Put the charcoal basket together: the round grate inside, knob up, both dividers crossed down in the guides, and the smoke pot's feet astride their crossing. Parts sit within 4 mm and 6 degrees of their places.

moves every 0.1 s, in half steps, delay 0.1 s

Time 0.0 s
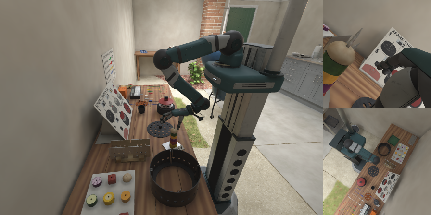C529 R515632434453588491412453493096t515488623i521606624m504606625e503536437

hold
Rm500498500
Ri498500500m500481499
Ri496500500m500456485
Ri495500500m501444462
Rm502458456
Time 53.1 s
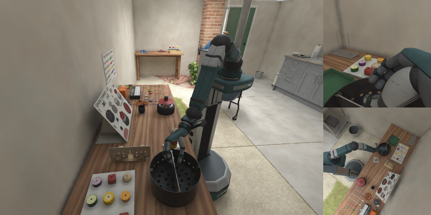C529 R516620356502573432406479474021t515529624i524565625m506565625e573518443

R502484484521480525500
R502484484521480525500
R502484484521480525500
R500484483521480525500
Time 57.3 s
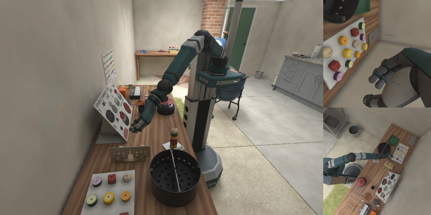C529 R466600391423564497506502400021t515529624i524565625m506565625e552515476

R504502491
hold
hold
hold
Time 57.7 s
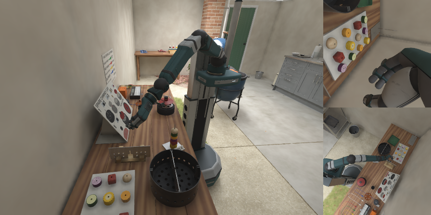C529 R465601392423564498505502400021t515529624i524565625m506565625e552515476

hold
hold
hold
hold
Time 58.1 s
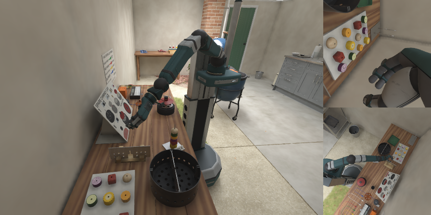C529 R465601392423564498505502400021t515529624i524565625m506565625e552515476

R500510500
R501526498
R503550500
R502568501
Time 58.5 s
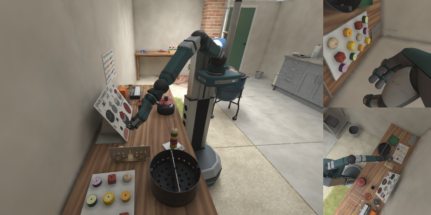C529 R465604392423564498505502400021t515529624i524565625m506565625e551519475

R503580500
R501576498
R503558500502498501500
R503536500
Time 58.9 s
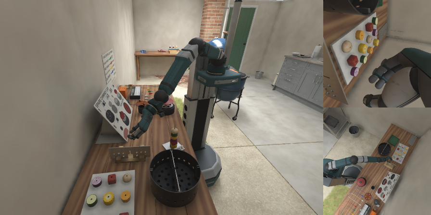C529 R465620392423564498505502400021t515529624i524565625m506565625e549529472

R503516500
hold
hold
R501510498
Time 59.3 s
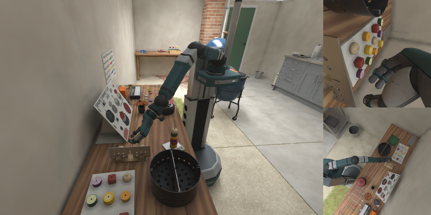C529 R466623392423564497506503400021t515529624i524565625m506565625e549530472

R501522498
R504542498501500498500
R505558496
R504562498501500498500
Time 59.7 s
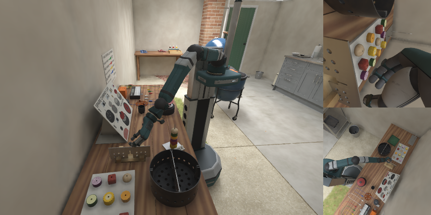C529 R466631392424565498506503400021t515529624i524565625m506565625e548536471

R501556498
R501550498
R503548500
R503538500
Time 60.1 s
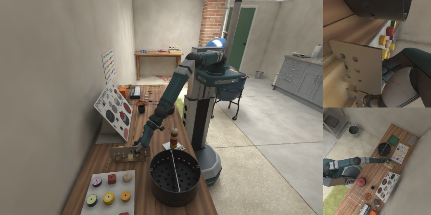C529 R466642392424565498506504400021t515529624i524565625m506565625e547546470

R500528500
R500516500
hold
hold
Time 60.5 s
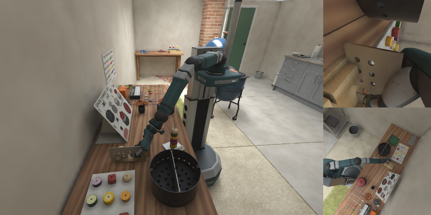C529 R466646392424565498506504400021t515529624i524565625m506565625e547550470

hold
Rt500505500i500497500m500495500
hold
Rt500505500i500497500m500495500
Rt500504500i500496500m500495500
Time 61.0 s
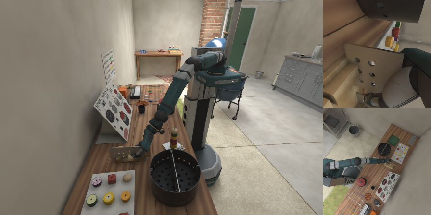C529 R466646392424565498506504400013t515533624i524562625m506560625e547550470

Rt500504500m500495500
Rt500504500i500496500m500495500
Rt500504500i500496500m500495500
Rt500504500i500496500m500495500
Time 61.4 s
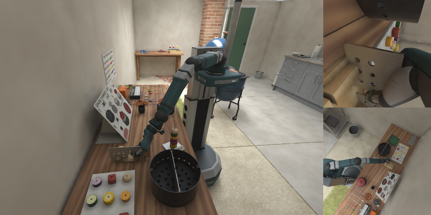C529 R466646392424565498506504400004t515537624i524558625m506555626e547550470

Rt500504500i500496500m500496500
Rt500499500i500496500m500500499
Ri500496500
R500500500t500504499i499500500m500497499
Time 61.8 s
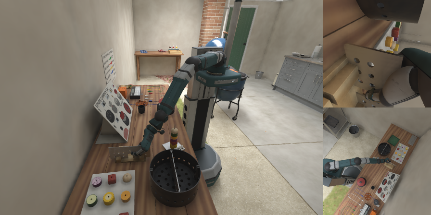C529 R466646392424565498506504400002t515537625i524554625m506554625e547550470

Rt501511497i499499499m500494498
Rt501515495i498497498m500493497
Rt501516495i499495498m499492497
Rm499492496
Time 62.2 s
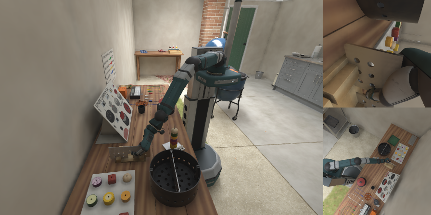C529 R466646392424565498506504400000t515540624i523554625m507552626e547550470

Rt501514495
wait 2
R500490500
R500476500
R500450500
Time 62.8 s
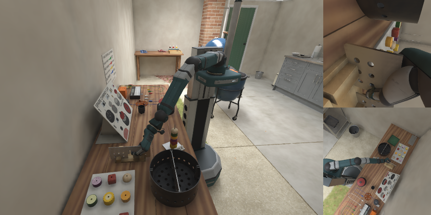C529 R466645392424565498506504400000t516540625i524554625m507552626e547548470

R500426500
R500404500
R500394503
R507394520499502502500
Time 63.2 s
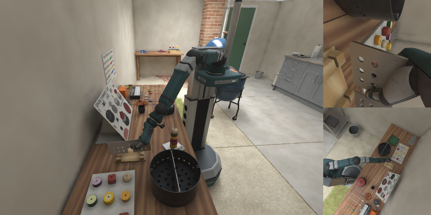C529 R467630392424565498506504400000t516540625i524554625m507552626e549532471

R516402542497504500500
R524418565496504502500
R530432581496506502500
R535444590496506502500
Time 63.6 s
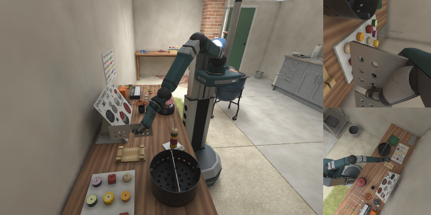C529 R471611401423564498504501400000t516540625i524554625m507552626e553511478

R537448594495508504500
R536452596495508504500m498491495
R535454595498508503500
R530460584498508503500
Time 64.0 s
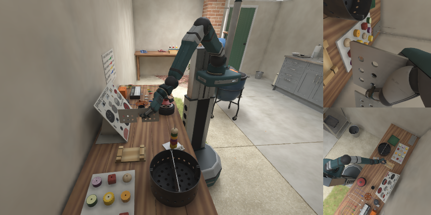C529 R479601420422562499499497400000t516540625i524554625m506552626e559495489

R525466571498506503500
R517476552499506502500
R508484533
R503492517t499514495
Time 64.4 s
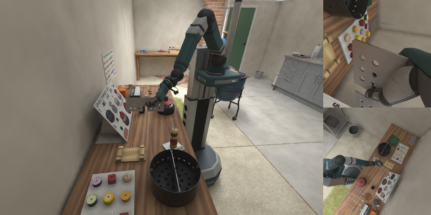C529 R484594433421561501495496400000t516539625i524554625m505551625e563488495

R500498507
hold
hold
hold
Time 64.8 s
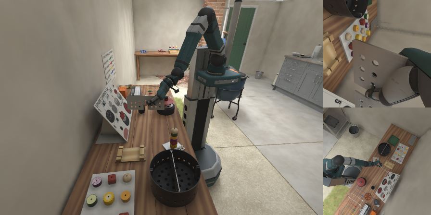C529 R484594434421561502495496400000t516539625i524554625m505551625e563488495

R499498502499500502500t498514495m501493496
B503500501
B511500504
B523500507
B535500508
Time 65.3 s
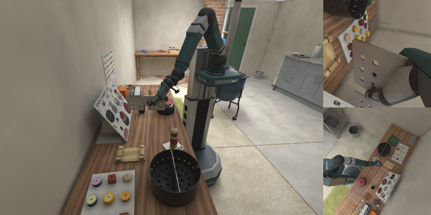C529 R487594430421561500496495400000t516539625i524554625m507551625e566488490

B546500508
B555500512
B562500515
Rt497514495i499496498 B565500518
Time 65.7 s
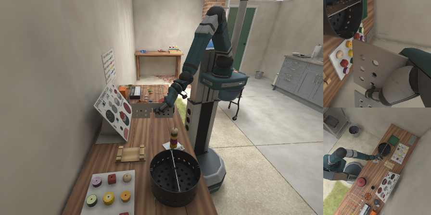C529 R499594405421561497501495400000t516539625i524554625m507551625e576488468

B567500520
R502498501 B567500521
B564500521
B558500520
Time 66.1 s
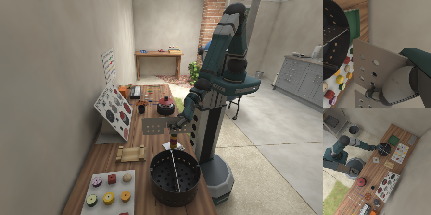C529 R517594373421561492507496400000t516539625i524554625m507551625e590488440

B549500518
B540500515
B529499511
B517499506
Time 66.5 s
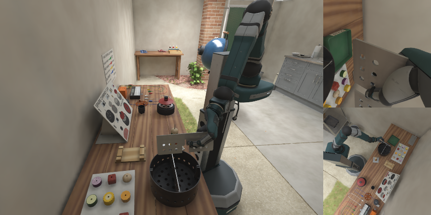C529 R532594351421561488511496401000t516540625i524554625m507551625e600488424

hold
R498496506
Rt496513495
hold
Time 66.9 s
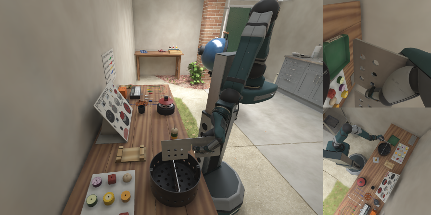C529 R534594348422561488512496401000t516540625i524554625m507551625e601488422

hold
hold
hold
R498504503502500501500 B500500500
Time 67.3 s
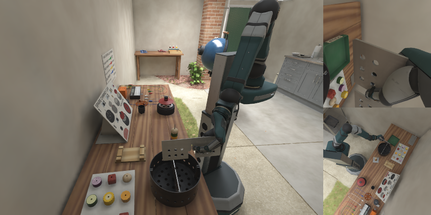C529 R534594348422561488512496401000t516539625i524554625m507551625e601488422

R495514506504500501500
R488530513509500502500
R480546520512500504500
R474560525516498505500
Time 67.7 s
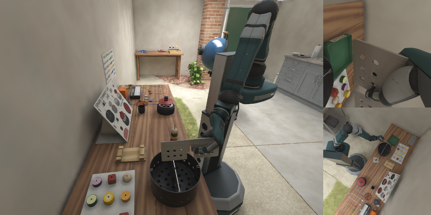C529 R532599350421561490512500401000t516540625i524554625m507551625e598491420

R470568530519498504500
R473564530516498505500
R479554525515498503500
R484536518510498503500
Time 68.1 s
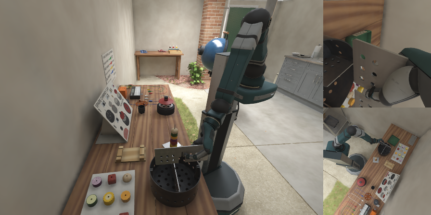C529 R526612356419559496514512402000t516540625i524554625m507551625e591498417

R489520512506500502500
R495508506
R500502503
hold
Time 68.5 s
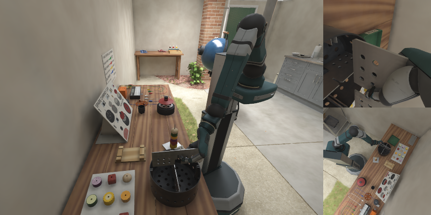C529 R524617357419559498514516402000t516540625i524554625m507551625e589500416

hold
R495506504
R491516506500502500500
R490522507499502502500
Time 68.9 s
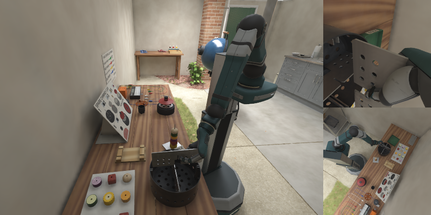C529 R524618358419559499513516402000t516540625i524554625m507551625e588502416

R491518506499502502500
R494512505
hold
hold
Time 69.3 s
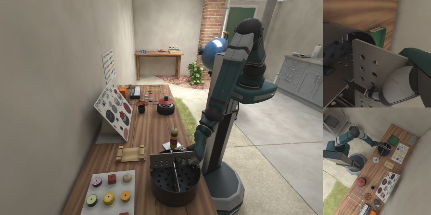C529 R522621359419558499512516402000t516540625i524554625m507551625e587504415

hold
R502504501t495513495i499496499m498492496
R502512501
R500518500
R499520502
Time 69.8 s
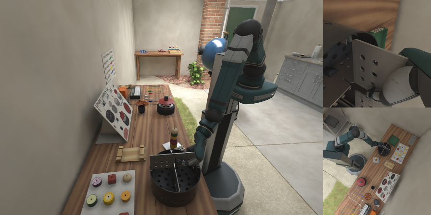C529 R522624359419558499512516402000t515540625i524555625m506552625e586506414

R499518502
R502514501
hold
hold
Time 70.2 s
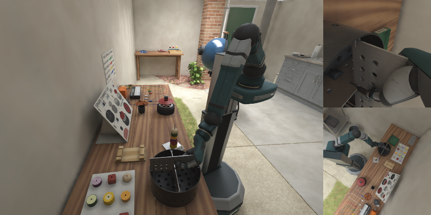C529 R522627359419558499512516402000t515540625i524555625m506552625e585509413

hold
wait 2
R500506500
R500514500
R502524501
